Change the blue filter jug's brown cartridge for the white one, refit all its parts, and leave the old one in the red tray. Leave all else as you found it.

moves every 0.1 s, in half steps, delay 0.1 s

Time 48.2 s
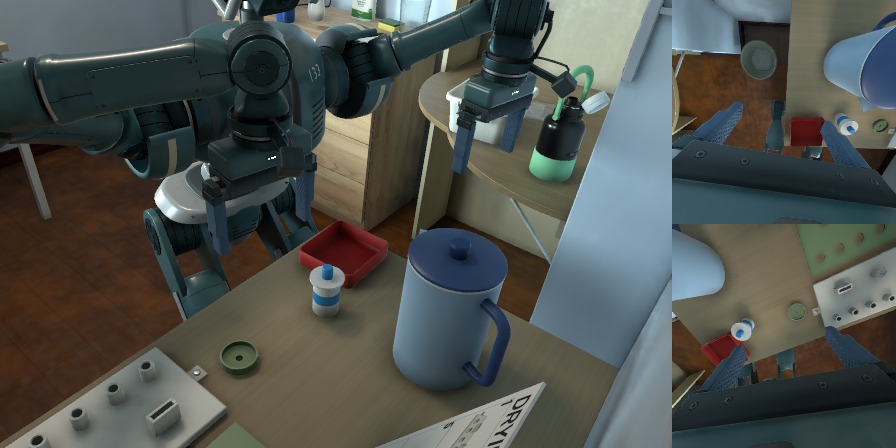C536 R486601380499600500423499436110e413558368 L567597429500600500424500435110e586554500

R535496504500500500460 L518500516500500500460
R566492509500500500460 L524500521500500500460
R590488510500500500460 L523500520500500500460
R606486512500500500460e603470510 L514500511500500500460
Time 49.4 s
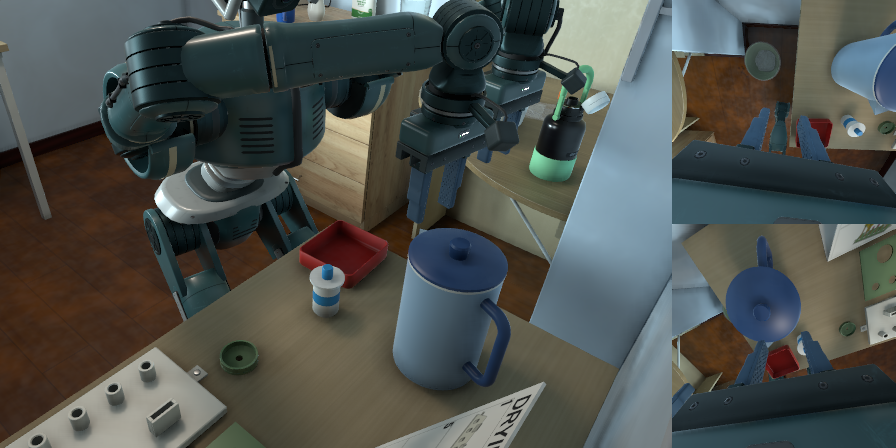C536 R541593386499600500423499436048e465550379 L572597433500600500424500435040e588556505

R549494504e549508532
R524496501
R510498500
hold
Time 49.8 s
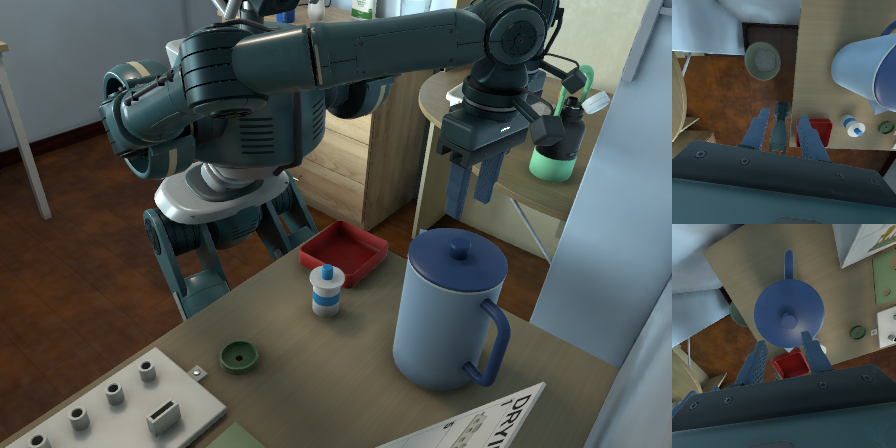C536 R550592387500600500423500436048e476552386 L572597433500600500424500435040e588556505

R501500498
hold
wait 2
R496514492
R494530485
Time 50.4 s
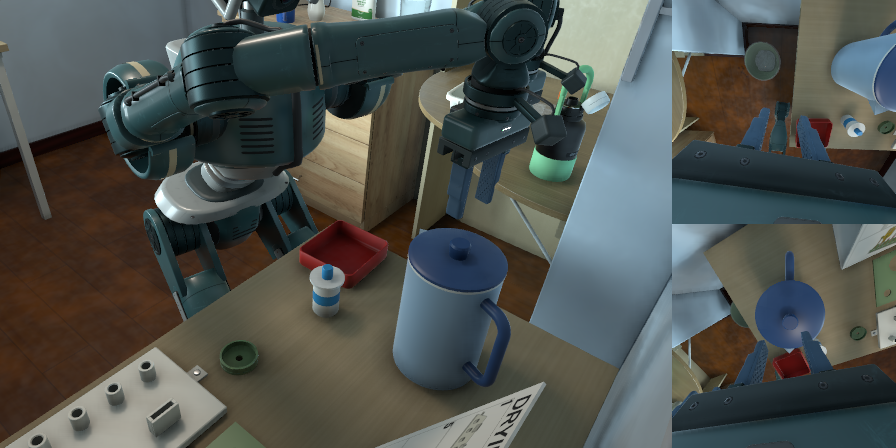C536 R550592386500600500423500436048e477552386 L572597433500600500424500435040e588556505

R493552482
R495562486
R496556492
R498540496
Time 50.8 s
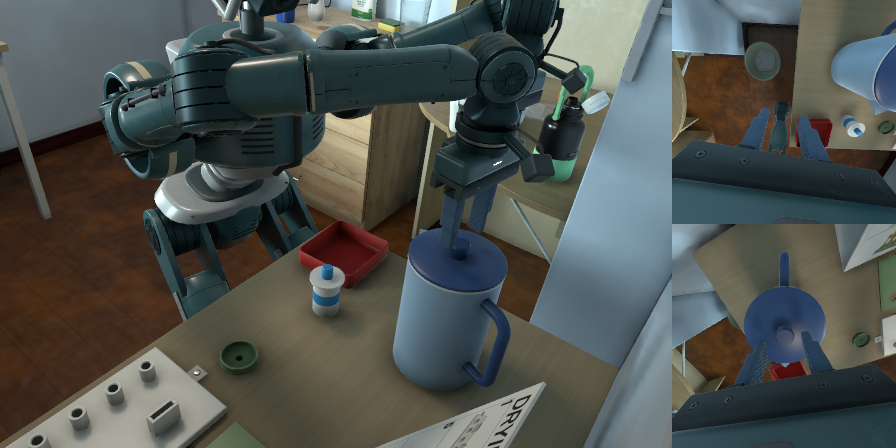C536 R549603383500600500423500436048e475556382 L572597433500600500424500435040e588556505

R500520500
hold
hold
R500500500500500500460
R500500500500500500460
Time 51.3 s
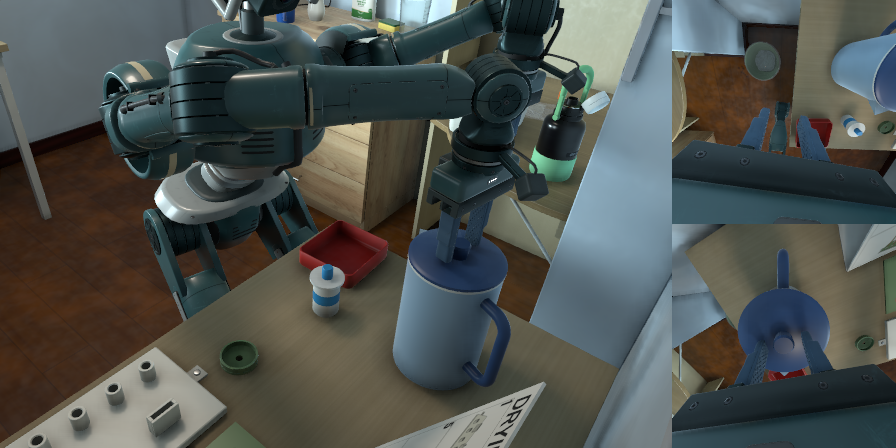C536 R549607383500600500423500436048e474558380 L572597433500600500424500435040e588556505

R500500500500500500460
R500500500500500500463
hold
hold
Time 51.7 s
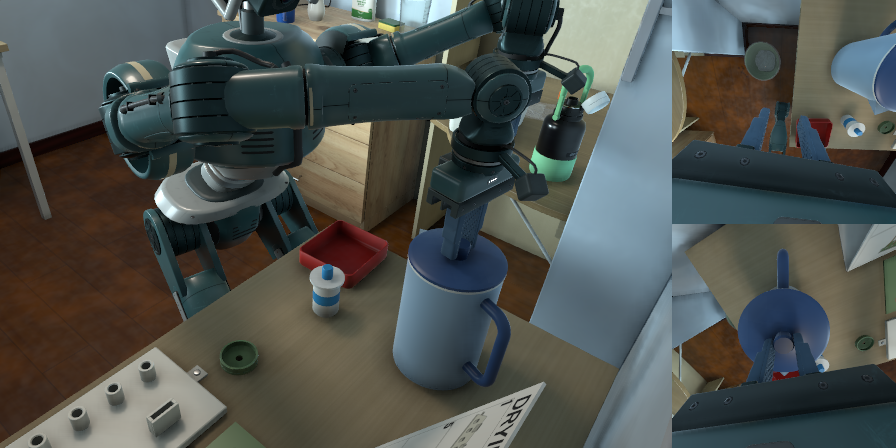C536 R549607383500600500423500436027e474558380 L572597433500600500424500435040e588556505

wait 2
R500482500
R498466499 L500500497
R488456489 L494502485
R475460474 L484502468
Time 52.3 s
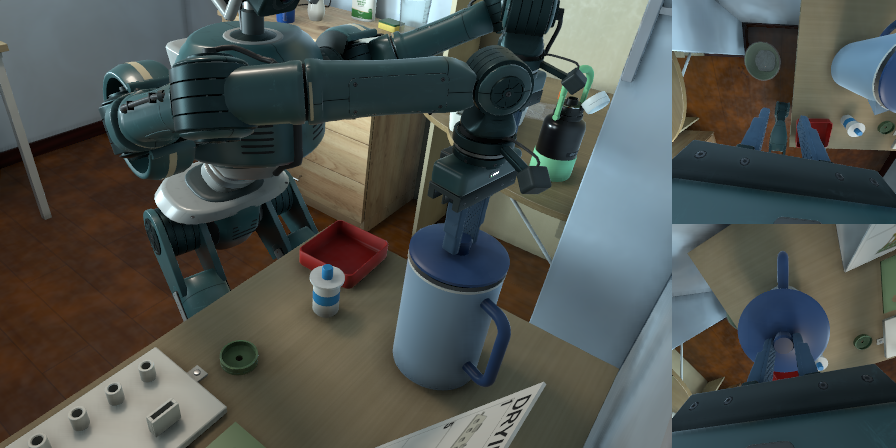C536 R549603383500600500423500436026e474557381 L572597433500600500424500435040e588556505

R451468448502502501500e453482480 L471504438
R430480430502504501500 L459506414
R418490419500504500500 L454510401e464484401
R416494415500504500500 L452510397
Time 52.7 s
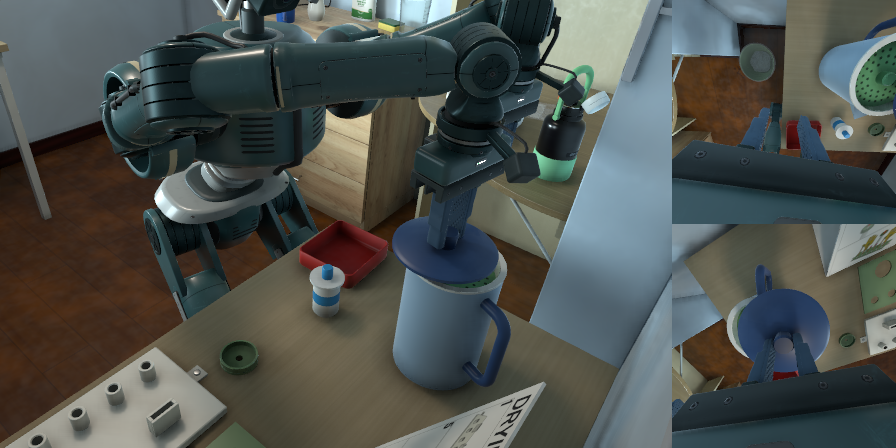C536 R540597374500600500422500437026e465554377 L566598421500600500424500435040e585554493

R418494416 L452508397
R418496416500504500500 L454508395
R418498416e431506478 L452508397e438506403
R418500416500504500500 L455506404e432508411
